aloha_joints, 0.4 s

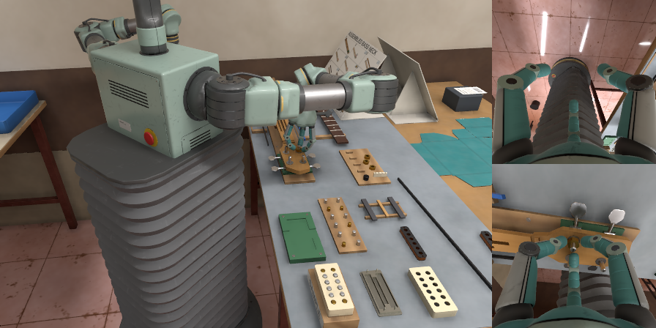R joints 87 40 -99 113 -123 94 22, 439 -164 63, -4 4 -100, -92 -40 2, 26, tips 0 -21 147, 18 10 147, -18 10 146. L joints 87 74 -76 122 -127 123 -4, 380 372 188, 0 -1 -100, 98 -18 0, 80, tips 0 48 147, 42 -24 146, -41 -24 146. Torso joints 370. Base. Camera -516 -736 709, 64 54 -55, 64 -77 -2
[1.526, 1.285, -1.332, 2.128, -2.225, 2.153, -0.077, 0.56, 0.000, 0.048, 0.147, 0.042, -0.024, 0.146, -0.041, -0.024, 0.146, 1.511, 0.698, -1.736, 1.971, -2.142, 1.639, 0.381, 0.18, 0.000, -0.021, 0.147, 0.018, 0.010, 0.147, -0.018, 0.010, 0.146, 0.370, 0.000, 0.000, 0.000]

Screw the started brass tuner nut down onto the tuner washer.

[1.528, 1.285, -1.331, 2.128, -2.225, 2.154, -0.078, 0.56, 0.000, 0.048, 0.147, 0.042, -0.024, 0.146, -0.042, -0.024, 0.146, 1.629, 0.675, -1.897, 1.970, -2.027, 1.486, -0.595, 0.18, 0.000, -0.021, 0.147, 0.018, 0.010, 0.147, -0.017, 0.010, 0.146, 0.370, 0.000, 0.000, 0.000]
